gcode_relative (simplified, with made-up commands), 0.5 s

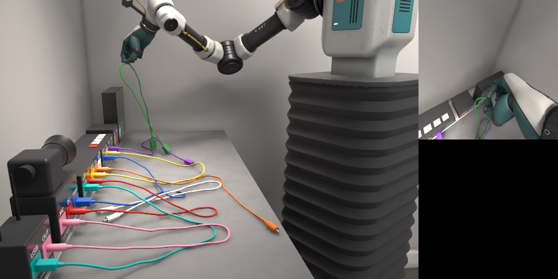R 454 -561 1075, 33 0 -94, 3 -100 1, 0, tips 17 43 107, 19 54 109, 7 45 63, -10 43 56, -22 42 51. Base. Camera 915 535 1132, -57 -78 -26, -81 59 0

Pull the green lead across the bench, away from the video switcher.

G91 G1 X-3.1 Y-5.3 Z18.2 A-1.6 B21.6 C29.6 S0.0
